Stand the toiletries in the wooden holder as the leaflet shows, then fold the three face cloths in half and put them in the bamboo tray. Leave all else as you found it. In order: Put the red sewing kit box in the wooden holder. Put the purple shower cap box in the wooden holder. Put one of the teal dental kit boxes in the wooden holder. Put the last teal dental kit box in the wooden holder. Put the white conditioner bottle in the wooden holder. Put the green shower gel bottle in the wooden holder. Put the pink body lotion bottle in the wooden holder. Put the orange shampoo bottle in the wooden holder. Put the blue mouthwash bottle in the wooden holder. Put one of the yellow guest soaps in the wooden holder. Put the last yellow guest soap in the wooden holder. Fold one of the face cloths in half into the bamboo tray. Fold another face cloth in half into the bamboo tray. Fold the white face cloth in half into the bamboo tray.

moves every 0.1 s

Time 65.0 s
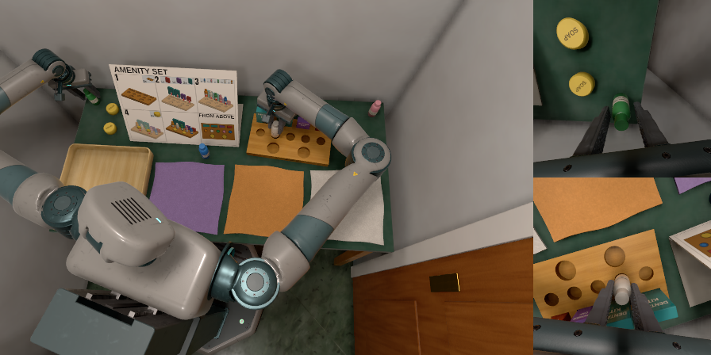C570 R509774398500600500415500553031e569704336 L328781434497598521402500482046e289702347

hold
R502500499
L502498499
hold
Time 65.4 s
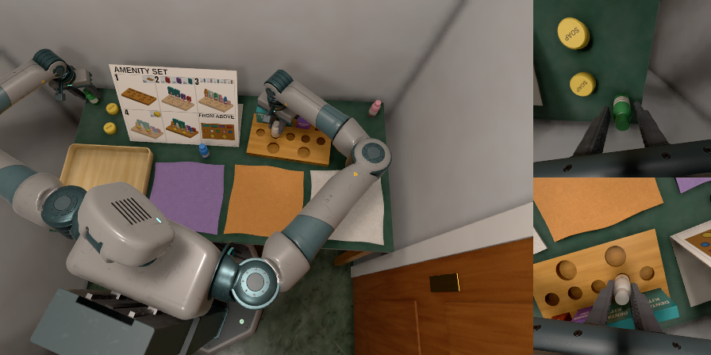C570 R509775398500600500415500553031e569704336 L328781434497598521402500482046e289702347

hold
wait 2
R500501498
R500502499
R500504499
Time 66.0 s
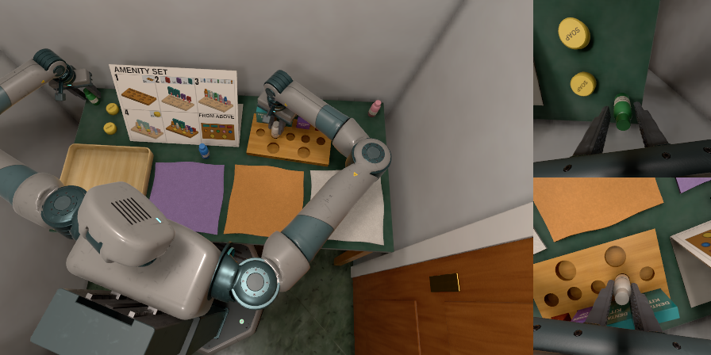C570 R509775398500600500415500553031e569705336 L328781434497598521402500482046e289702347

R500505499
R500506499
R500506498
R500506498
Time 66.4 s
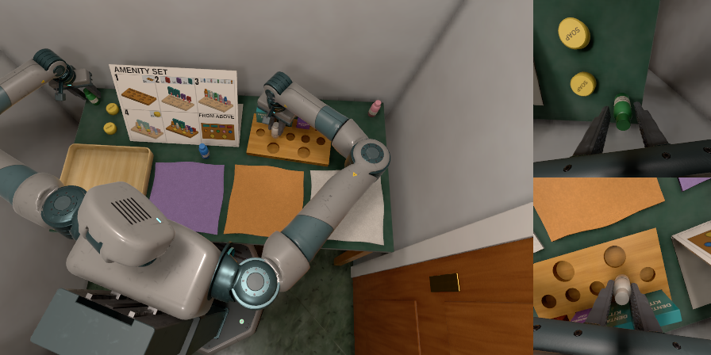C570 R509777398500600500415500553031e569706336 L328781434497598521402500482046e289702347

R500506498
R501506499
R501505499
hold
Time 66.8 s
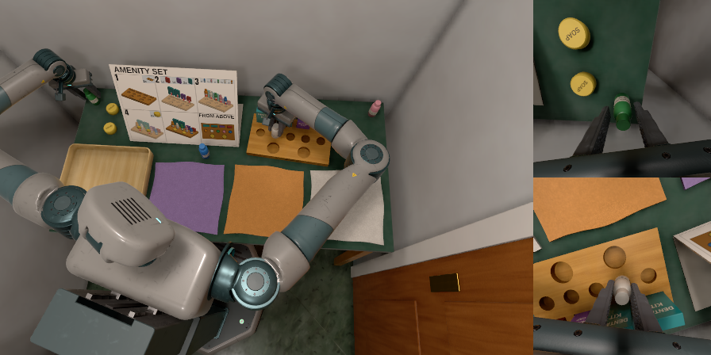C570 R509779398500600500415500553031e569707336 L328781434497598521402500482046e289702347

R500499499
hold
hold
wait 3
R500499499500500500513 L500498499500500500497
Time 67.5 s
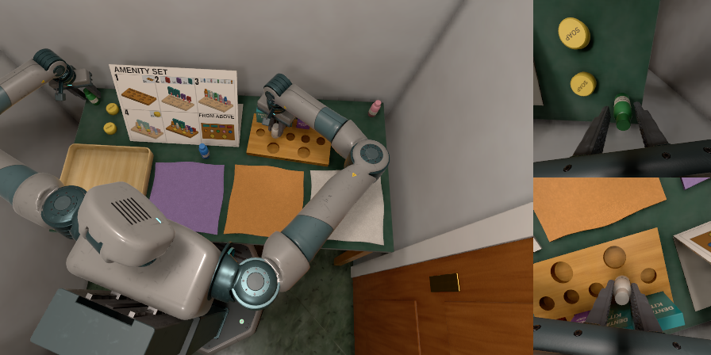C570 R509779398500600500415500553032e569707336 L328781434497598521402500482045e289702347

hold
L501498499500500500497
R501499499 L501499499
L501499499500500500497
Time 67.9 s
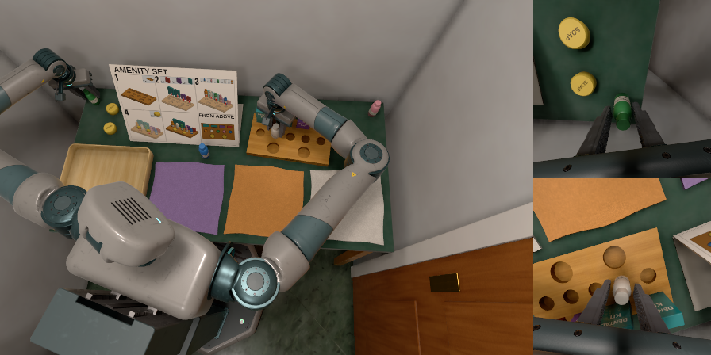C570 R509779398500600500415500553044e569707337 L328781434497598521402500482037e289702347

hold
L500499499500500500497
hold
L501498498500500500497
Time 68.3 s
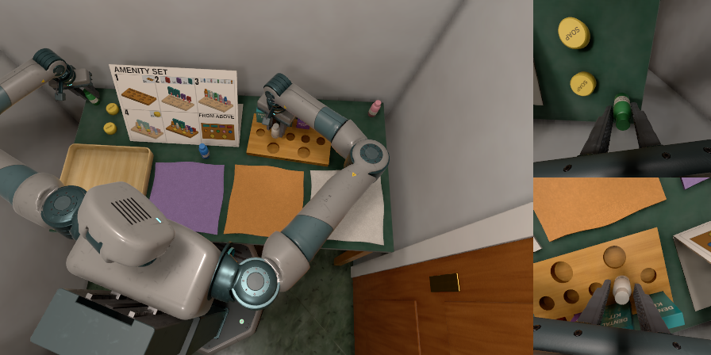C570 R509779398500600500415500553044e569707336 L328781435497598521402501482031e289702347

L501498498
L501498498500500500497
L500498499
hold
L500498499501500500497
hold
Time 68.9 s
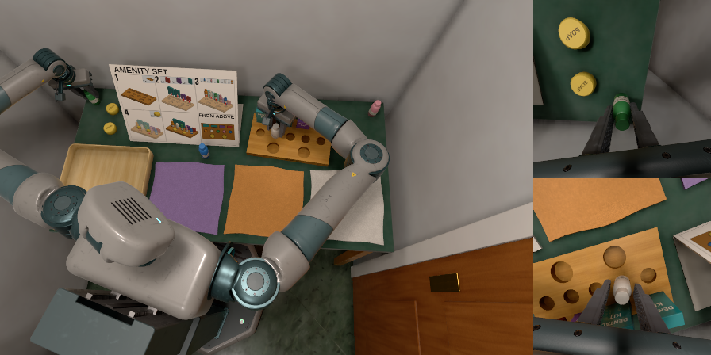C570 R509779398500600500415500553044e569707336 L328781434497598521402501482031e289702347

hold
hold
R500493498 L501493499
R500487498 L501486498500500501500
R500476498 L501475496
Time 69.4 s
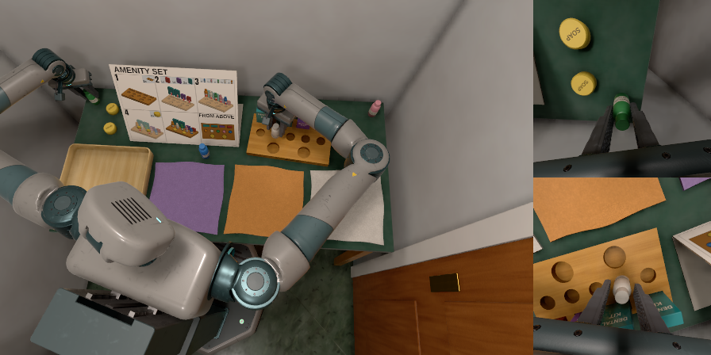C570 R509778398500600500415500553044e569706336 L328780434497598521402501482031e289702346

R501468498 L501467494
R502461499 L503459491499500500500
R505458500501500500500 L505456487
R511463500502500499500 L510458479497500500500
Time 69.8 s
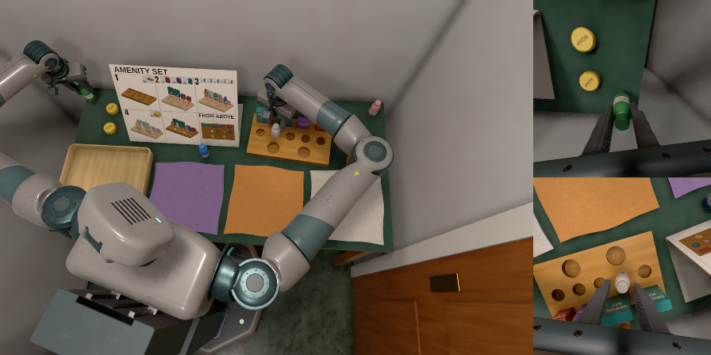C570 R510767398500600500415500553044e569700336 L329769432496598520402500482031e288701345

R519470501503500498500 L514462471496500500500
R531480502504500497500 L521469459494501499500
R543486504505500497500 L527474450492501499500
R554491506507499496500 L532479443491502498500
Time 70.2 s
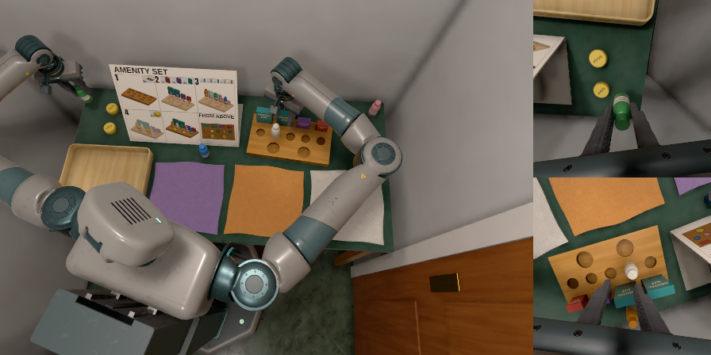C570 R518759399502600504415500553044e573696332 L335758421497599515402500482031e287699342

R563493507508500495503 L537480440490502499500
R569494508509500494500 L542482442491502499500
R571494508509500494500 L547483446491501499500
R572495508509499494500 L554486453492501499500
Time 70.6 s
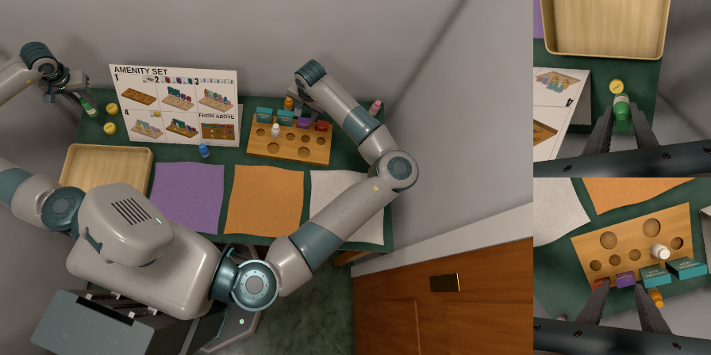C570 R538757402508599513415500553047e582695323 L347753404498600507401499484031e287698342

R573495508509499494500 L559488460494502499500
R573495508509499494500 L565491468495502499500e525497542
R573495508510500494500 L568493474e532495550
R572495509509500494500 L570494480498502499500e538494555
